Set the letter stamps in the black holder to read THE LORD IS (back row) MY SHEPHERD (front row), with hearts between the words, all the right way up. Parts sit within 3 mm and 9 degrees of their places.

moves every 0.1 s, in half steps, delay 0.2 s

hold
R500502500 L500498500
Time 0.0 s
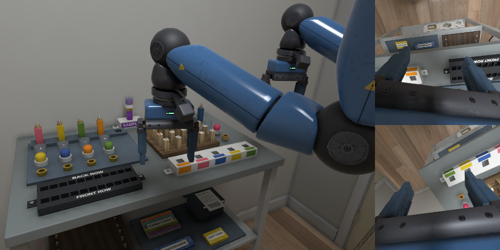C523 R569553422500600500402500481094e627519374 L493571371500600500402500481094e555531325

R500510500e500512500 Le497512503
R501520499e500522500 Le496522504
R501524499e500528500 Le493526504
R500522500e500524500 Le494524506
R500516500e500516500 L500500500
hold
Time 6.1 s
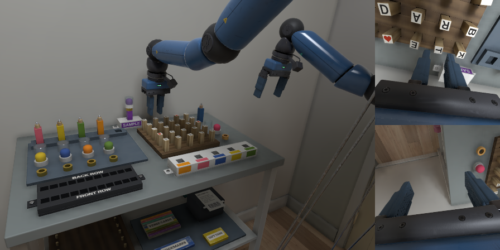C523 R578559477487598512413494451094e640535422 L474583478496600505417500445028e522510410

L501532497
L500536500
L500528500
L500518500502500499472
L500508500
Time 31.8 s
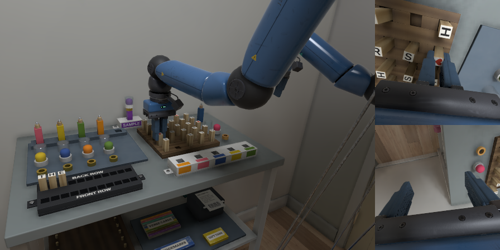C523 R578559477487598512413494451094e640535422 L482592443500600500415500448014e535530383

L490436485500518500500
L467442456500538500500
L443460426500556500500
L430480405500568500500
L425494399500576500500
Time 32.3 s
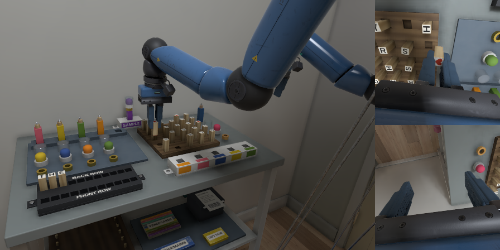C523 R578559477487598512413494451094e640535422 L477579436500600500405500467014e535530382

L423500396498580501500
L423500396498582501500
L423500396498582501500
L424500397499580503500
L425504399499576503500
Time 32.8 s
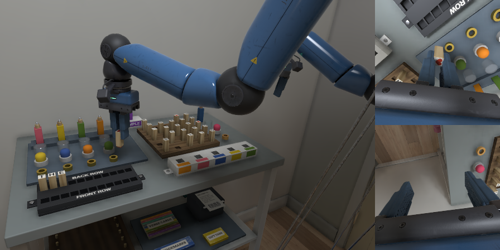C523 R578559477487598512413494451094e640535422 L456577408501600500408500539014e528530374

L429510408498568501500
L448530432498552501500
L468546458498536501500
L484540481499520503500
L495526494501508502500
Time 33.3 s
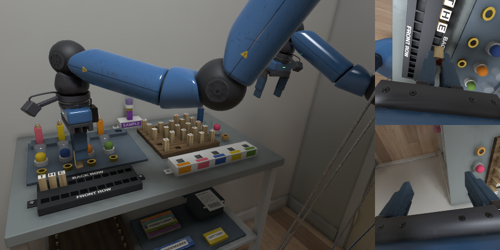C523 R578559477487598512413494451094e640535422 L438583384500600500449500586014e516526367

L500514500
hold
hold
hold
hold
L497500499
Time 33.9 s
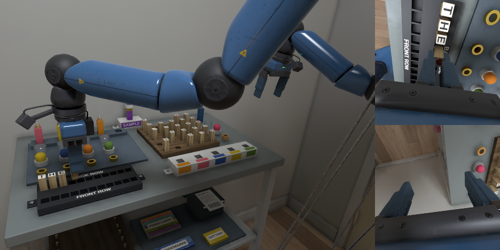C523 R578559477487598512413494451094e640535422 L438587383500600500452500588014e516526367

L494504496
L491504496
L493506495
L496508496
L499510498
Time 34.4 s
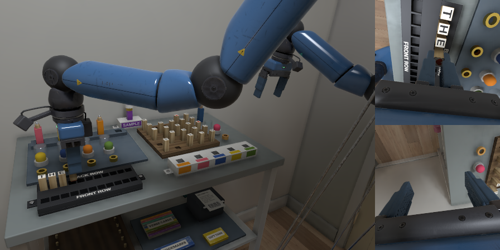C523 R578559477487598512413494451094e640535422 L436588383500600500452500588014e515525367

L500510500
L500510500
L500510500
L500510500
L500508500
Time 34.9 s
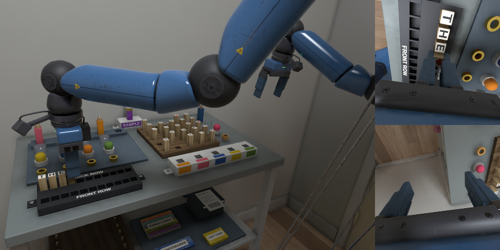C523 R578559477487598512413494451094e640535422 L436590382500600500452500588014e514525367

L500504500500500500513
L500502500
hold
hold
hold
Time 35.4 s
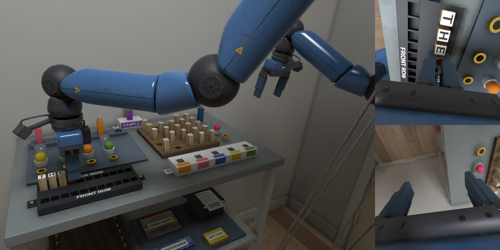C523 R578559477487598512413494451094e640535422 L436592382500600500452500588017e514524367

hold
hold
hold
hold
L502490499
L503478501
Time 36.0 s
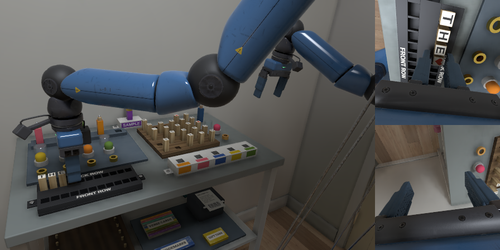C523 R578559477487598512413494451094e640535422 L436592382500600500452500588027e514524367

L512460510
L527452522
L553462543
L578478561
L591492573499498498500
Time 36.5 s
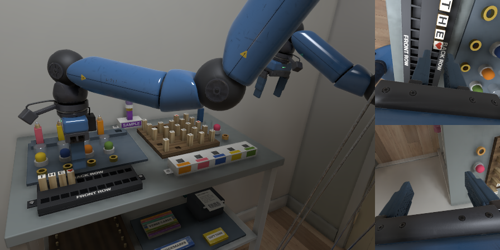C523 R578559477487598512413494451094e640535422 L442583387499600500452500588027e520527368

L595498578
L595502577500498500500
L594502576
L594502576502498499500
L595500578
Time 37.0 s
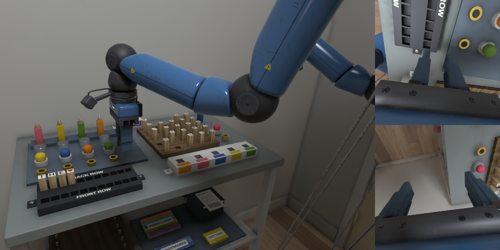C523 R578559477487598512413494451094e640535422 L465582406499600499450500587027e534532370

L595500578
L595502578499498498500
L595502578
L594500576502498499500
L591500573
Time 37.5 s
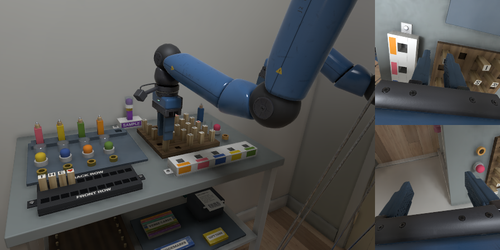C523 R578559477487598512413494451094e640535422 L491582427499600499449500586027e545535370

L584502569
L570506559501498497500
L555508546
L533510530
L517510516
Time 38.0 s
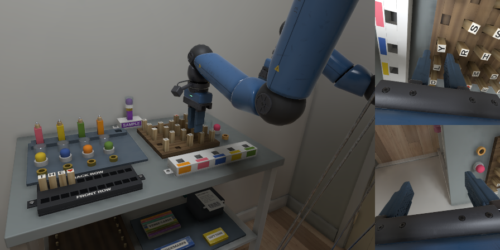C523 R578559477487598512413494451094e640535422 L513583445500600500448500585027e549535374

L507508505
hold
hold
hold
L500508500
L498518501
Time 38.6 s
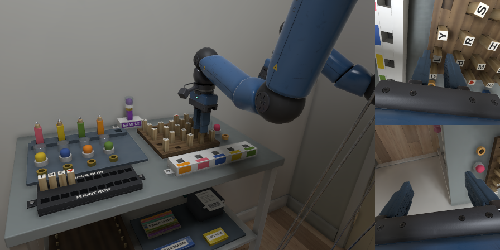C523 R578559477487598512413494451094e640535422 L516585448500600500448500585027e550534376

L500526500
L500528500
L500524500
L500516500501500502473
hold
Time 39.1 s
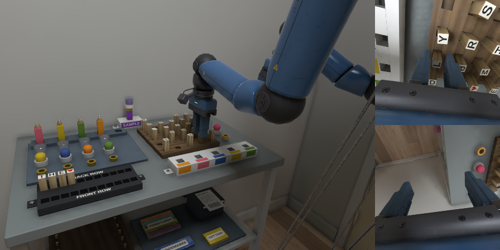C523 R578559477487598512413494451094e640535422 L516590448500600500448500585027e550534376

hold
hold
L500498500
L500490500
L500476500
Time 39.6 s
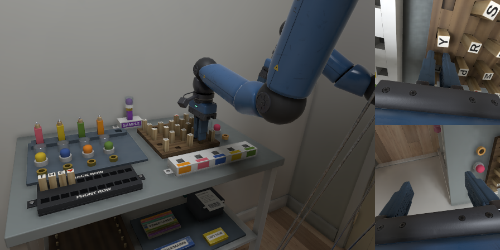C523 R578559477487598512413494451094e640535422 L516592448500600500448500585014e550534375

L499456498500492500500
L494438492500480500500
L473434473499456498500
L450444454499434498500
L430468437500416500500
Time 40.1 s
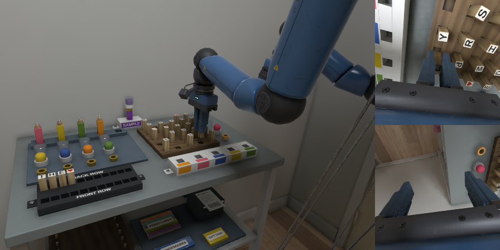C523 R578559477487598512413494451094e640535422 L516583447499600501442499581014e550534375

L417490425498404501500
L413500421498400501500
L412500423500402500500
L413500425500402500500
L414500427498400501500
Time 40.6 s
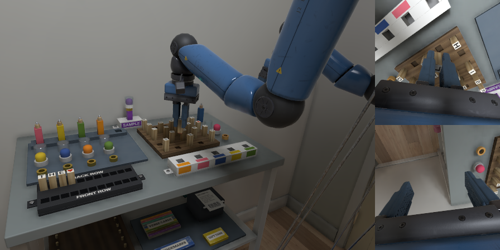C523 R578559477487598512413494451094e640535422 L497575430500600500401500515014e547535371

L412500428498400501500
L412500428498402501500
L410498429498402501500
L410500429498400501500
L409500430499400503500
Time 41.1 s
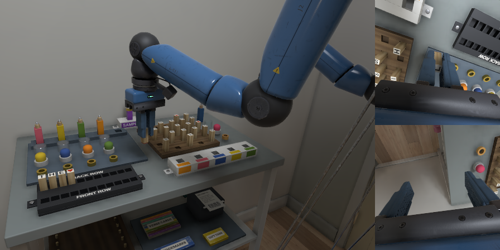C523 R578559477487598512413494451094e640535422 L471575408501600500437500422014e537533369

L409500431499402503500
L416510435501408502500
L426522443500416500500
L451540464500436500500
L474552484499458503500
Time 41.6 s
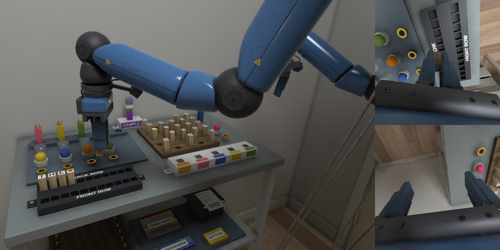C523 R578559477487598512413494451094e640535422 L447577389500600500523500403014e522528368

L493544495499480503500
L500526500500494500500
L501512502
hold
hold
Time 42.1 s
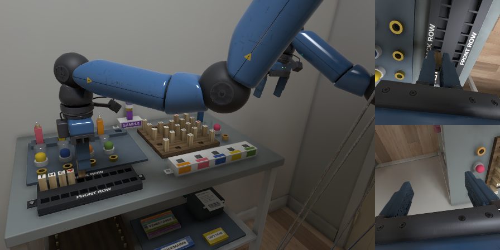C523 R578559477487598512413494451094e640535422 L441587385500600500549500413014e519527367

L500500500
L497504499
L495506498
L496506497
L498508496
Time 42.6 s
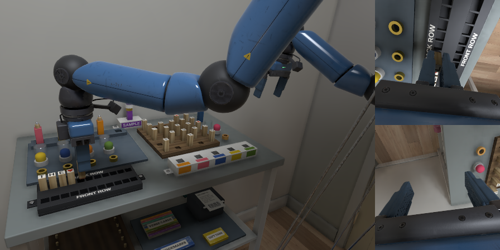C523 R578559477487598512413494451094e640535422 L441588385500600500548500413014e519527367

L499510498
L500512500
L500510500
L500510500
L500508500
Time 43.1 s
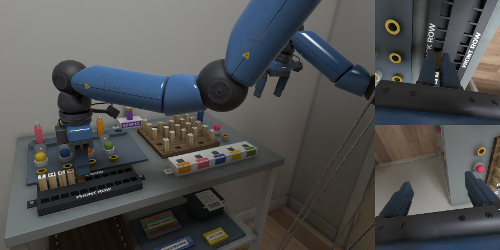C523 R578559477487598512413494451094e640535422 L440590385500600500548500413014e518527367

L500506500501500502513
hold
L500502500
hold
hold
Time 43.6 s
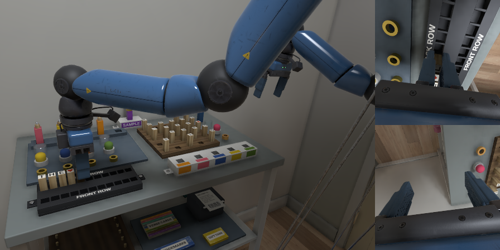C523 R578559477487598512413494451094e640535422 L440593385500600500548500412014e518527367

hold
hold
hold
L502490499
L503476501
L509460509500502500500
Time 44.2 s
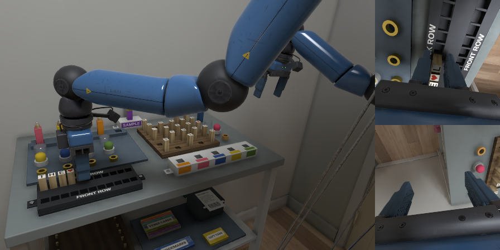C523 R578559477487598512413494451094e640535422 L440593385500600500548500412027e518527367

L522452521499510498500
L547462544499530498500
L569478566500552500500
L580490578500574500500
L583498581500588500500
